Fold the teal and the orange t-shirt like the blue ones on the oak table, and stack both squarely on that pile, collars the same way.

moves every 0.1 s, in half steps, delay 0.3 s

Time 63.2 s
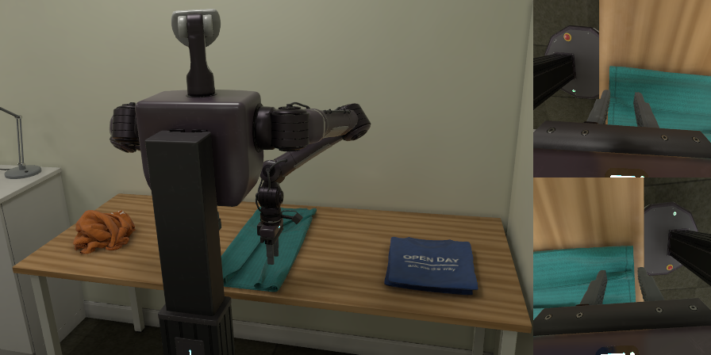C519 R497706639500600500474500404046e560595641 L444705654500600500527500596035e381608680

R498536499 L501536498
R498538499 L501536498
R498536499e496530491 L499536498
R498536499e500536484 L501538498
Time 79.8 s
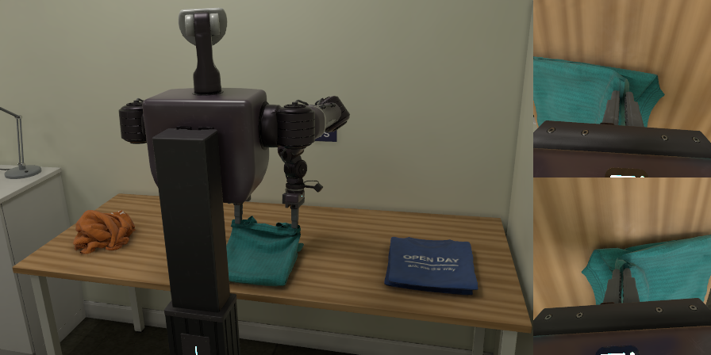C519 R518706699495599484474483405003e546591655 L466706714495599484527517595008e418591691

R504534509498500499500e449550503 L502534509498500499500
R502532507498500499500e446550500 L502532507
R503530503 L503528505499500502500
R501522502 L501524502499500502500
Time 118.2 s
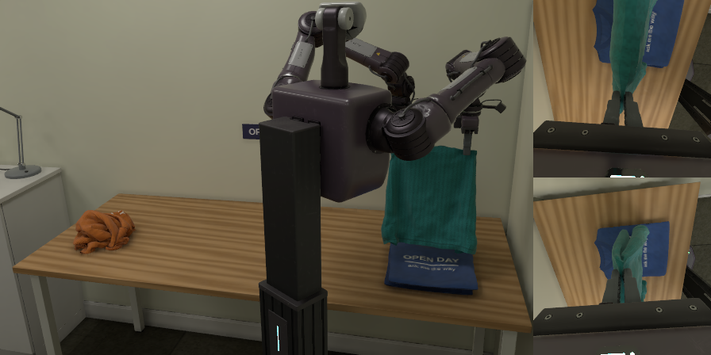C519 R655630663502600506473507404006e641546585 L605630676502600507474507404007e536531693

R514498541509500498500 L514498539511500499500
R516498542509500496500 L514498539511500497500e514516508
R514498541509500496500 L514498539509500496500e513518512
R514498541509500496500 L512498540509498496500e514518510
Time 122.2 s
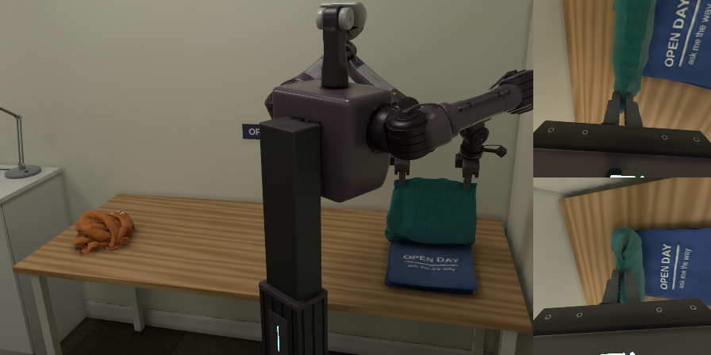C519 R659660668509592537477538410006e652564574 L609660681509592537477538410006e558553695

hold
R498498499
hold
hold
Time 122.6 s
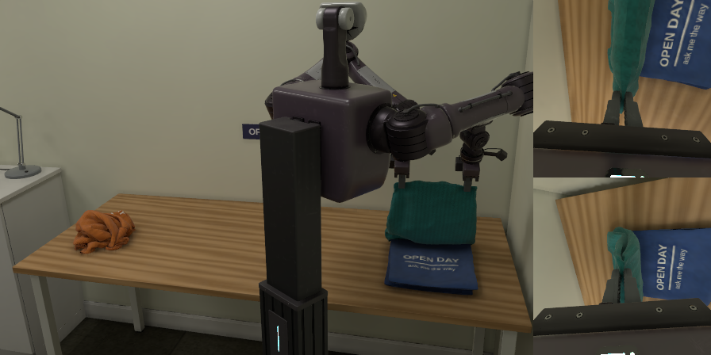C519 R659662666509593537477538410006e653565573 L608662679509593536477537410006e559554695

hold
R496498499 L497500497
R495502495 L495502495
R494508490 L494508490
R492514483 L494514484
R492518477 L491518479
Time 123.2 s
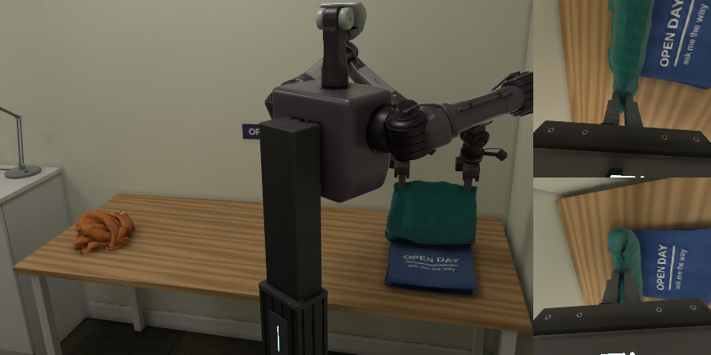C519 R659662666509593537477538410006e653565573 L608662679509593536477537410006e559554695

R492520475 L490520475
R491522473 L489522472
R489524472e506520485 L489524472
R489524472e508528479 L488524474
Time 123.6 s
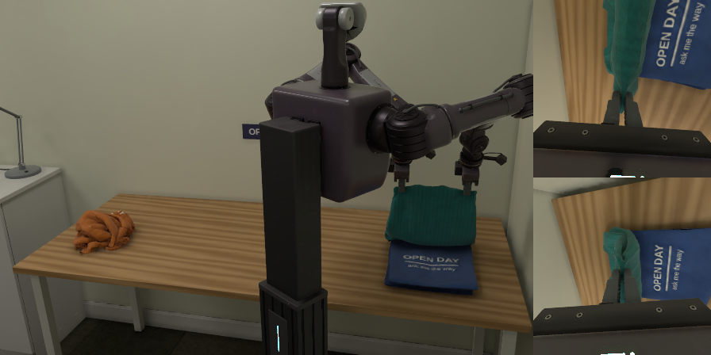C519 R658665663509593537477538410006e654566570 L607665676509593536477537410006e561556694

R491524473e507528483 L490524475e522514481
R488524474 L489524472
R490522475 L489524472
R489524472 L488526474
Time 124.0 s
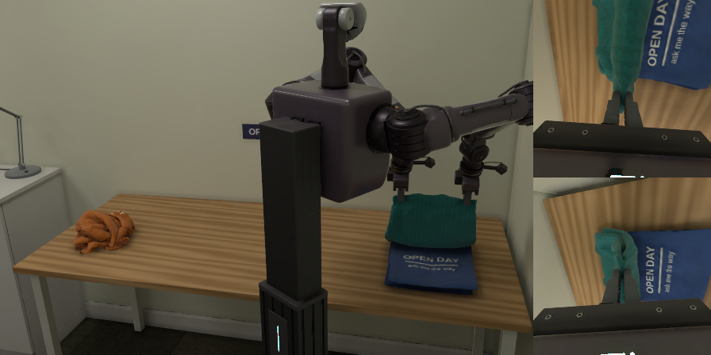C519 R656670657509593537477538410006e655570565 L606670670509593536477537410006e565560691

R490524475 L490526475
R490526477e503524482 L490526477
R490528477e503536480 L490526477502500499500
R492528477 L492526477
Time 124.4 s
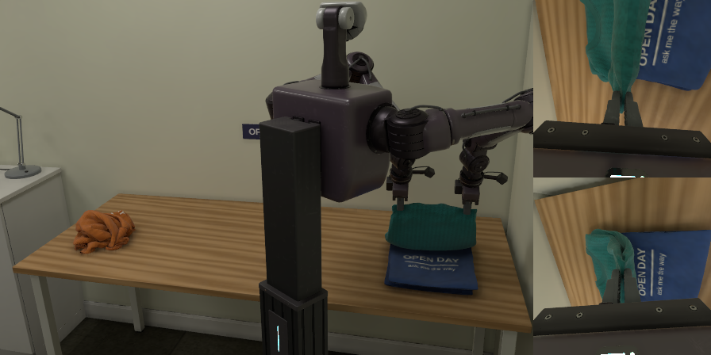C519 R654676651509593537477538410006e656573561 L604676664509593536477537410006e570564687

R492526477502500499500 L492528477
R492526477 L490528477
R492528477 L491528479502500499500
R491528479502500501500e501524482 L489528478
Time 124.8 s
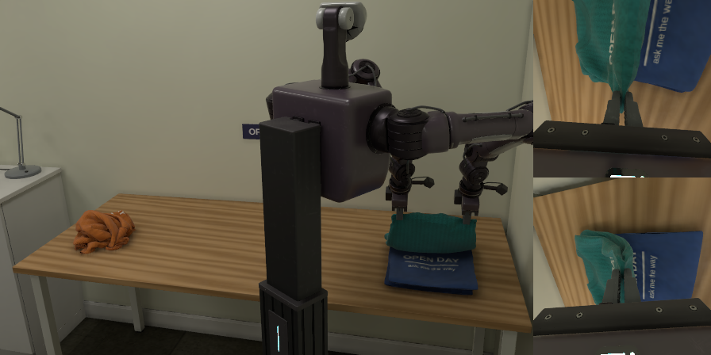C519 R653683646509593537477538410006e656579557 L603682659510592537477539411006e574569682

R490528477e498530475 L490528477
R492528477502502499500e498528477 L492528477
R494526478e498518485 L492528477502502499500
R492528477502500499500 L492528477e509538484
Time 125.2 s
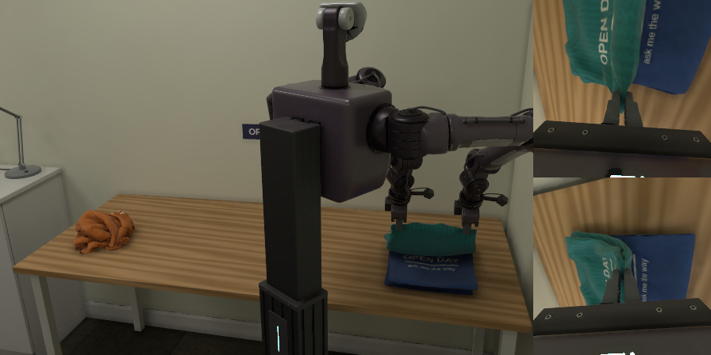C519 R651689641509592538477539411006e656583552 L601689654510592538477539411006e578575677

R491528479 L491528479502500501500e503548495
R491530481e496526484 L491530481
R491530481e494530482 L491528481
R491528479502500499500e494524484 L491528479502500499500
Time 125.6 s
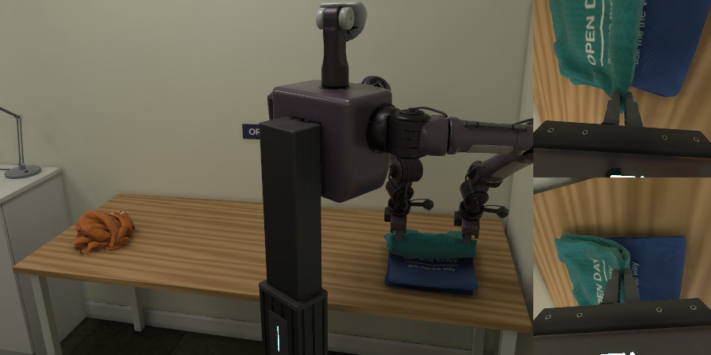C519 R650696635510591539477541412006e656588548 L600696648511591539477541412006e580582673

R492528477 L492530477e502538484
R492528477 L491528479e496546493
R493528481 L491528481e494546490
R493530481502500501500e492522490 L491530481e495544488
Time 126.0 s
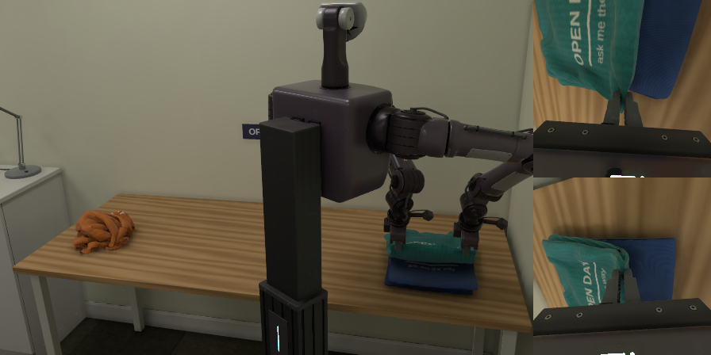C519 R649704630511591540477542412006e654594543 L598704643510591541477542412006e581592668

R492528483e490528483 L492528483501500498500e492544490
R492524483e492522490 L494524484e492536490
R495518488e496512499 L495518488e494526492
R496512491 L494514492e495520497
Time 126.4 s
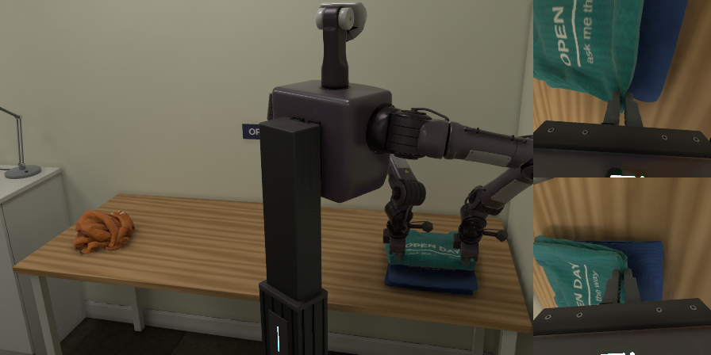C519 R648710627511591541477542412006e653596542 L597710639510591541477542412006e580600666

R495506497 Le496512499
R496500499
hold
L496500499
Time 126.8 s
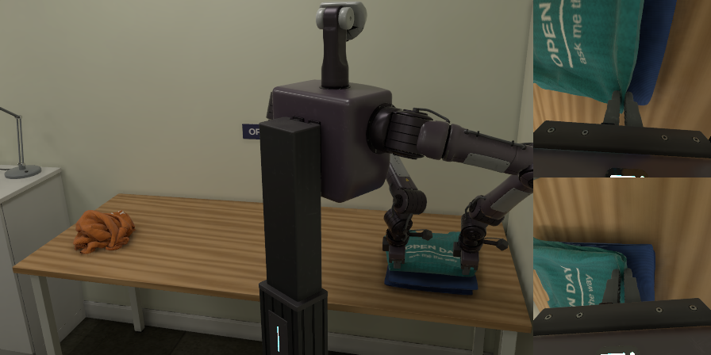C519 R647714624510590541477543412006e652600540 L596714637511591541477542412006e579607665

hold
hold
hold
R498498501
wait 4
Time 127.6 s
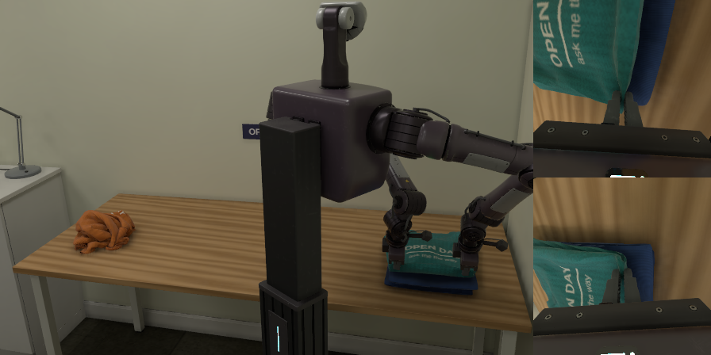C519 R647714624510590541477543413006e652600540 L596714637511591541477542412006e578607665

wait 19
L498500501
hold
hold
hold
R497500497498500499500 L497498497
R497500495 L495500495
R498500491 L496502491498500501500
R497502487498500499500 L497504487
R496504484498500501500 L498504485
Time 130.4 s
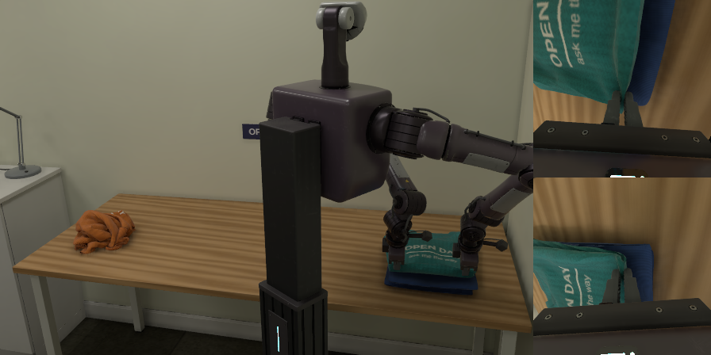C519 R647715623510591541477542412006e652600540 L596715636511591541477542412006e578607665

R496506484498500501500 L496504484498500499500e494516500
R498506485496500501500 L496506484496500501500e490522506
R497506487 L497508487e493518504
R498506491496500499500 L498508491498500499500
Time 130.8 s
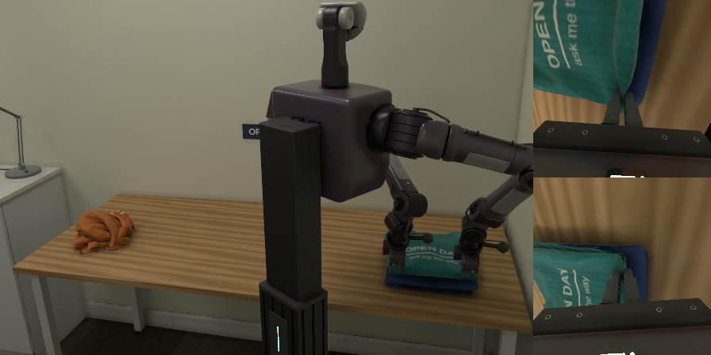C519 R647716621510591540477541412006e652600539 L596716633510591540477541412006e579608663

R498510493 L495510495496500499500
R497510495498500501500 L497510495
R497508495 L497508497498500501500
hold
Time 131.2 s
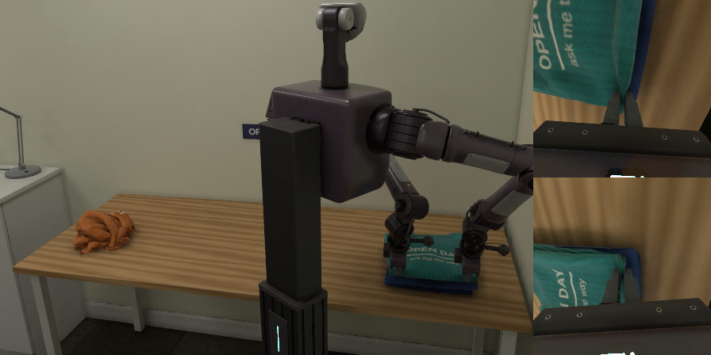C519 R647717619510592538477539411006e652600538 L596717631510592538477539411007e577612663

R497506495
hold
hold
hold
hold
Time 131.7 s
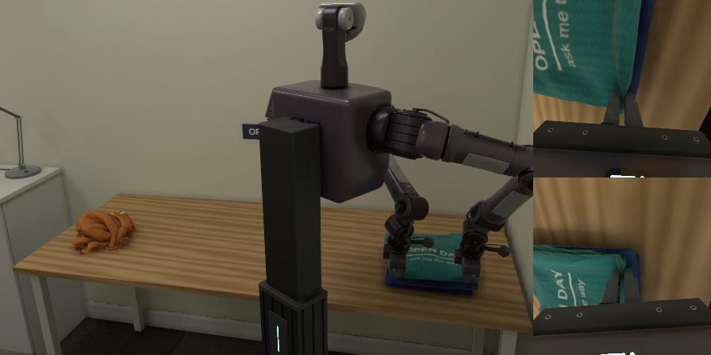C519 R647718618509592538477539411006e652600539 L596718631509592537477539411007e577612663

hold
hold
hold
hold
R497506495496500499510 L497504497498500499509
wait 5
R496498501500500500516 L498498501498500499516
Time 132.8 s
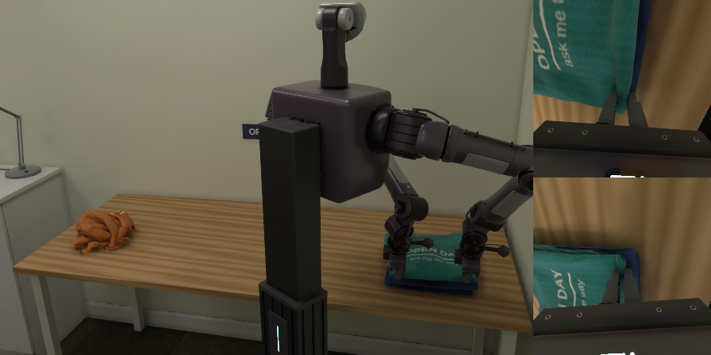C519 R647718618510592537477539411010e652600539 L596719630509592537477538411016e577612663

R494496492498500501500 L495496495
R493494486496500501500 L493494486496500501500
R493494486496500501500 L492494483
R493494488496500501500 L493494488496500501500
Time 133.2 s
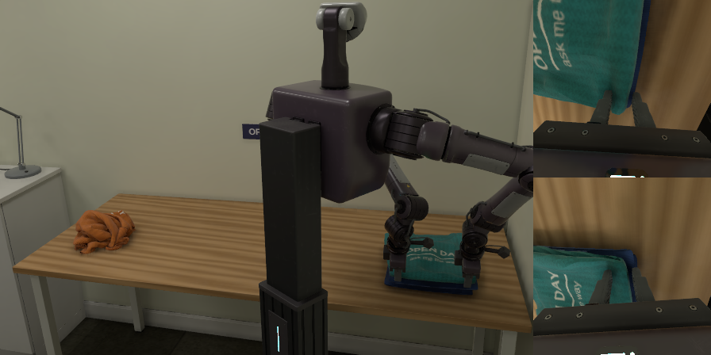C519 R646719617509593536477538410032e652601539 L596719630509593536477537410032e577612664

R494490484491500502500 L492492483491500502500
R493484480487500503500 L491488479487500503500
R490478475484500504500 L492478477484500504500
R490470475482500504500 L492468475482500504500
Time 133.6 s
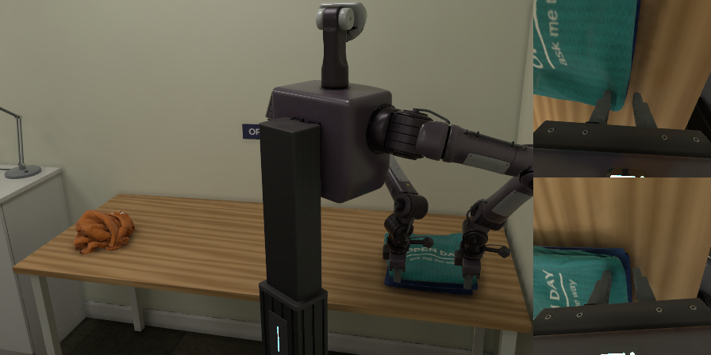C519 R645718614508594533477534409032e652600538 L595718627508594533476534409032e577612664

R493458481482500504500 L493458481482500506500
R494446492482500506500 L494446492482500506500
R495434509482500506500e514468533 L495434509482500504500e491450556
R497424528482500504500 L497426528484500504500e492424562
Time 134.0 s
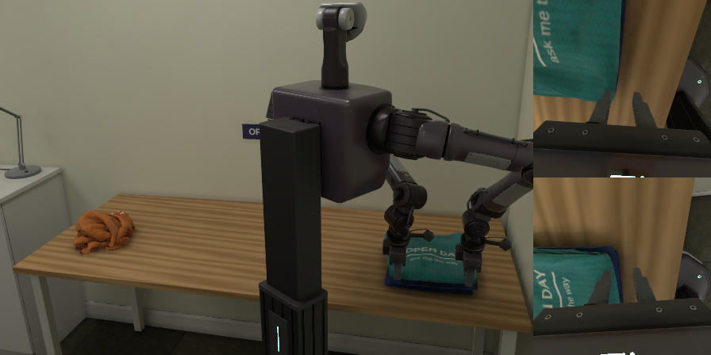C519 R644712609506598521476522405032e652596537 L593712622505598521476522405032e576610669

R499420543485500502500 L499424543486500505500e488406559
R498420553489500503500 L499422551491500504500e475420562
R501420556493500502500 L500420554493500502500e462436564
R500422554494500500500 L500424554496500501500
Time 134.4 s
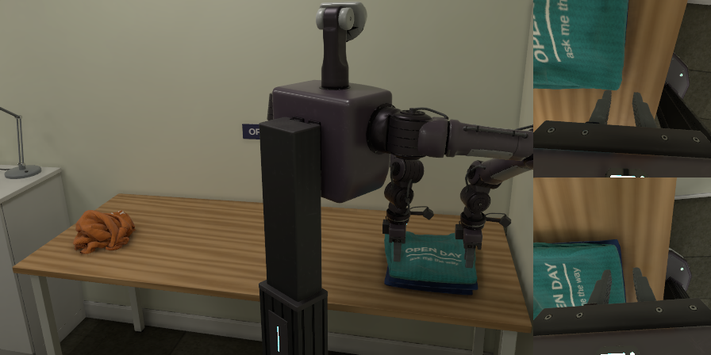C519 R644697612502600509475509404032e655590543 L593697625502600508475509404032e574599681

R498430545493500502500 L498432545495500503500
R497442534493500502500 L497444534493500502500e467440530
R498460522 L498460522e476446519
R499474512498500499500e499480518 L499474512
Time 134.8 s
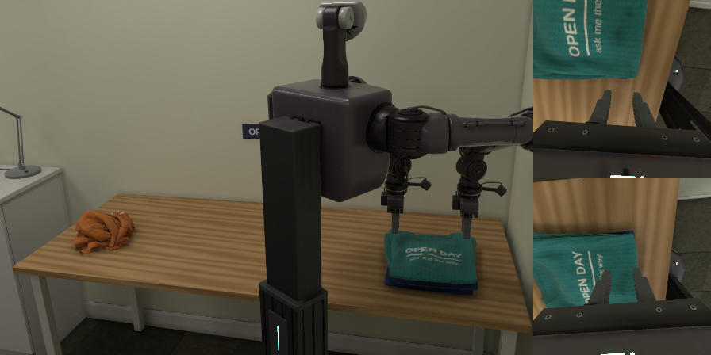C519 R644680624501600503475503403032e656582554 L594680637501600503475503403032e567583694

Re498482514
hold
hold
hold
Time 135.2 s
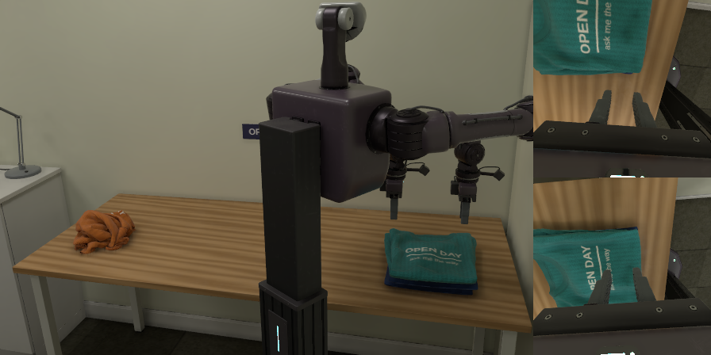C519 R644672628500600500475500403032e656578560 L594672641500600500475500403032e561573699

hold
B499503501
B497508503
B495513506
L493498504498500499500 B494518508
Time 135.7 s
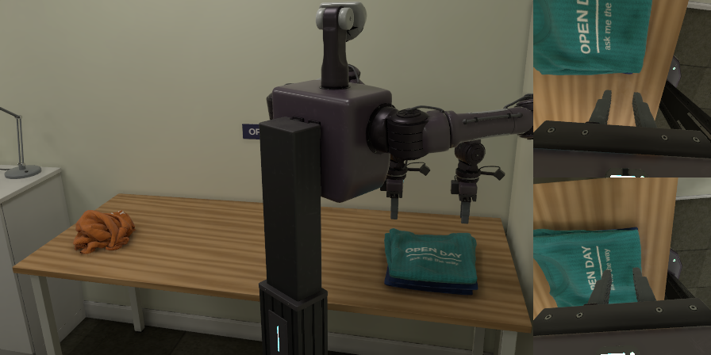C519 R645672628500600500475500403032e656577561 L594672641500600500475500403032e561573699

B492524510
R495496503 B490529512
B488533514
B487536516
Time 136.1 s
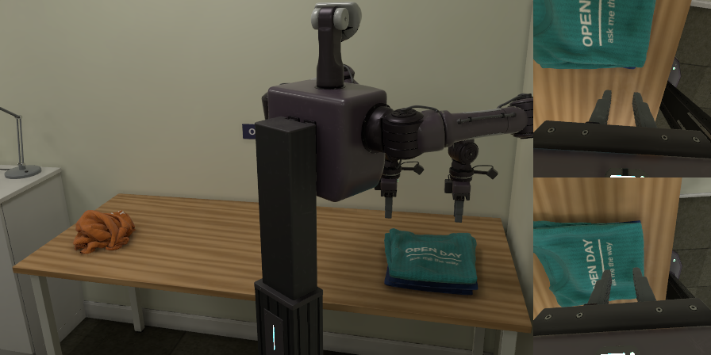C519 R639672633500600500477500403032e652577566 L589672645500600500476500403032e554573703

B485540518
B483545520
B482549522
B481552523
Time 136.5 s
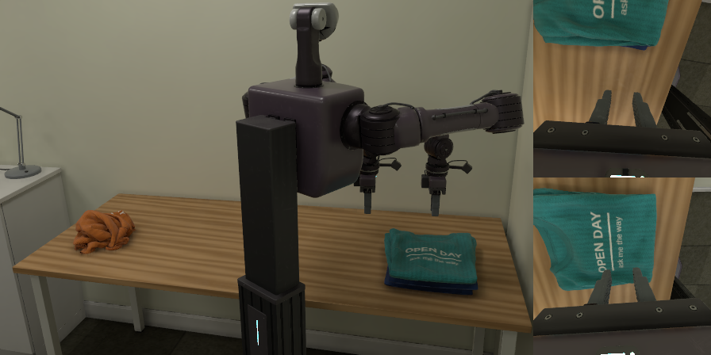C519 R624672645500600500481500402032e640576579 L573672655500600500481500402032e536573712

B479555524
B478558525
B477561526
B477563527
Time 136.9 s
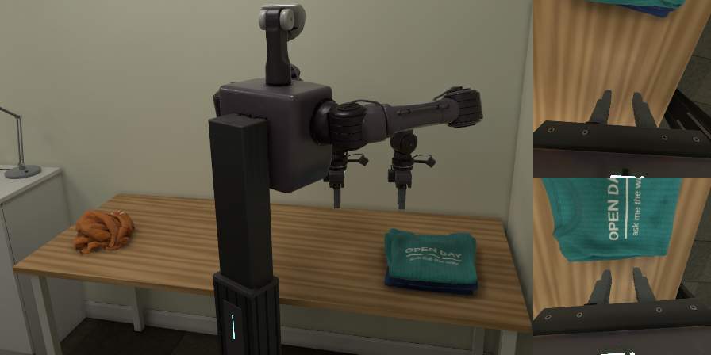C519 R600672663500600500487500401032e621576597 L549672669500600500487500401032e508573723

L496498499 B476564529
B475565529
B475567529
B475568530
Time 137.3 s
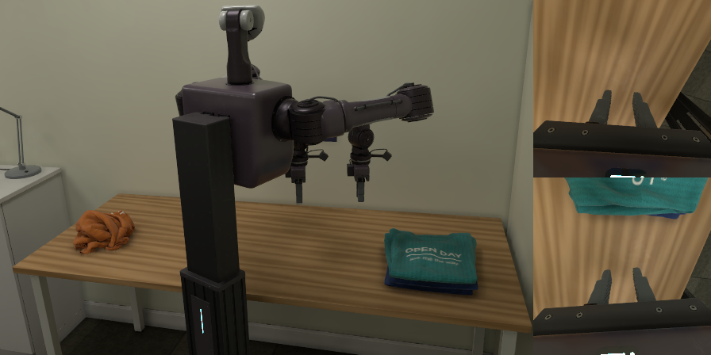C519 R569672682500600500495500400032e595576618 L517672684500600500495500400032e473573735

B474568530
B474567530
B474567529
B475566529
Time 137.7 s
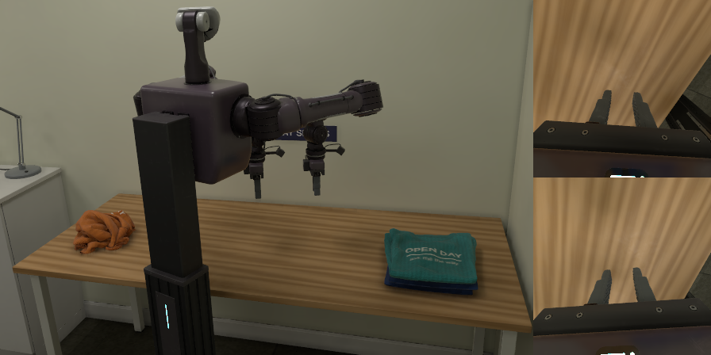C519 R528672703500600500506500400032e556576644 L476672699500600500506500400032e422573746

B476565529
B476563528
B477562527
B478559526
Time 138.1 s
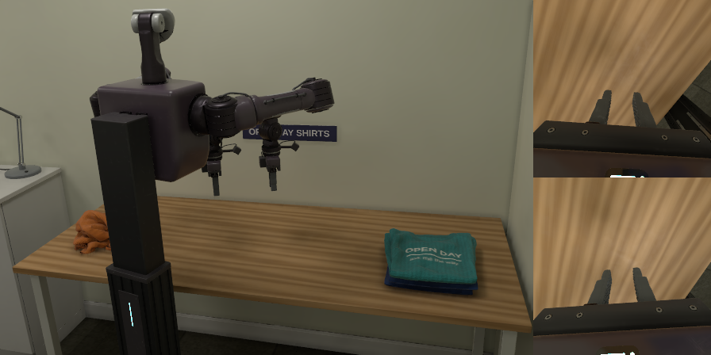C519 R490672717500600500515500401032e523576661 L438672709500600500515500401032e380573750

B479556525
B480553523
B482550521
B483547520
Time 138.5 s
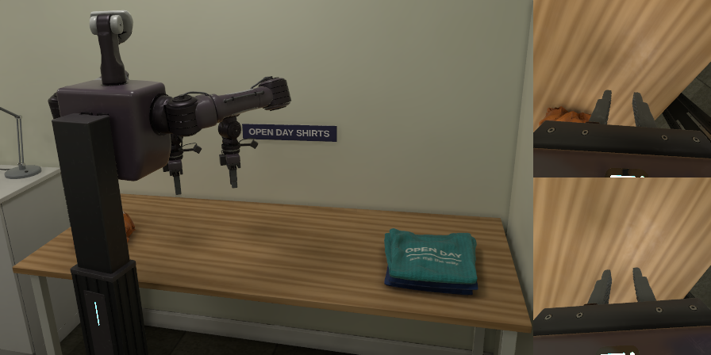C519 R458672726500600500522500402032e500577672 L407672715500600500522500402032e352573751

B484543519
B486539517
B488534515
B489529513
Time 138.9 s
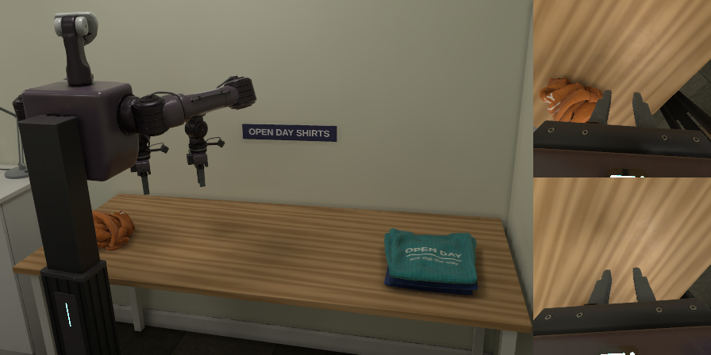C519 R428672733500600500529500404032e473577681 L378672718500600500529500404032e320573751

B491525511
R503500497 B493520509
B495515507
B496510504
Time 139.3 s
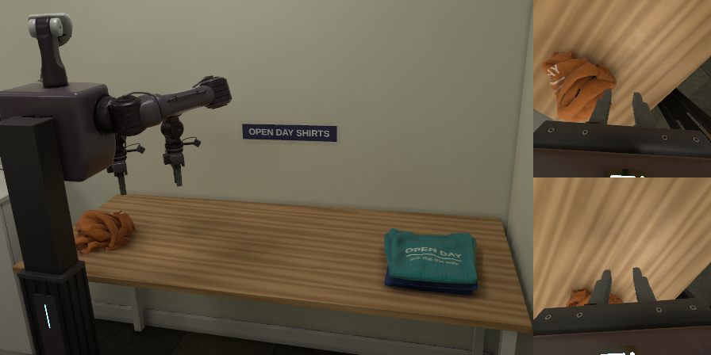C519 R407672736500600500533500406032e455577686 L358672719500600500533500406032e298573748

B498505502
hold
hold
hold
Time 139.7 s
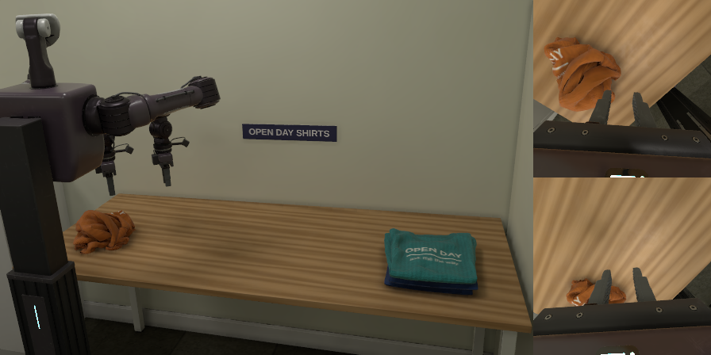C519 R397672737500600500535500406032e446577689 L349672719500600500535500406032e288573747

hold
hold
R494498498 L494498498500500500504
R488504505 L488498499500496500500
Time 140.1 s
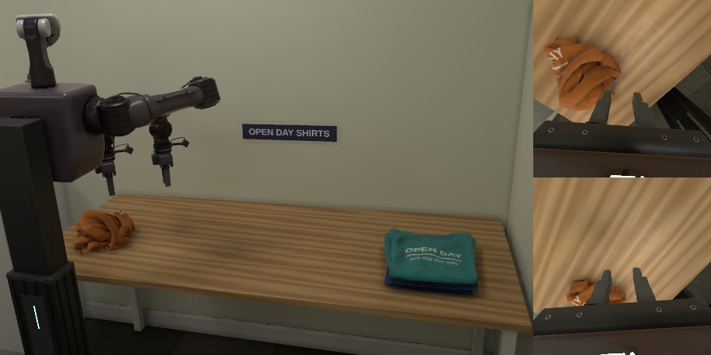C519 R398672737500600500535500406032e446577689 L349672719500600500535500406032e288573747

R480510511500498500505 L477496500500492500512
R468516518500496500500 L465496501500486500500
R456522525500496500508 L454494502500482500513
R448526532500496500500 L445492504501480498500
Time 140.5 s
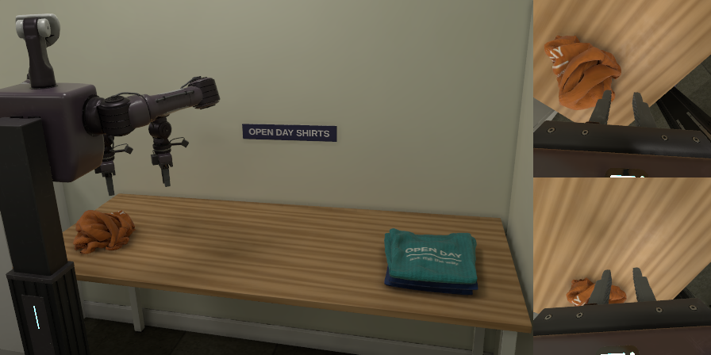C519 R397673738500600500535500406032e445577690 L348672719500600500536500407032e287573747

R446528533500494500508 L441492503501478498510
R446528533501494498500 L440492500500478500500
R446528533502494499504 L440492500499478502509
R446530533502494501500 L441492503500476500500
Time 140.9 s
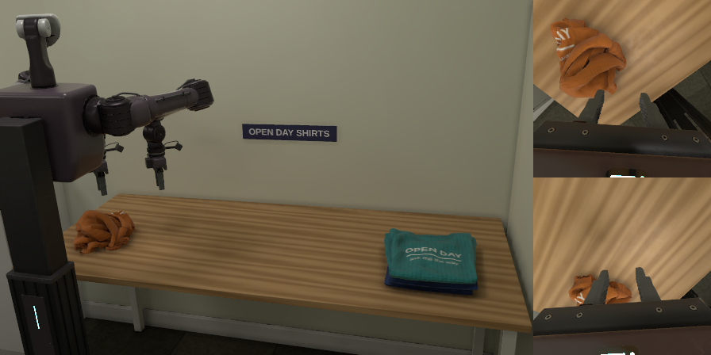C519 R388678743500600500538500408040e438580698 L339671719500600500548500412053e277573748

R448530534500494500500 L443492503500476500505
R453532529500496500500e439518533 L444492501499476502500
R458536524502496501500 L446494502499476502500
R466540518 L450494501500474500500
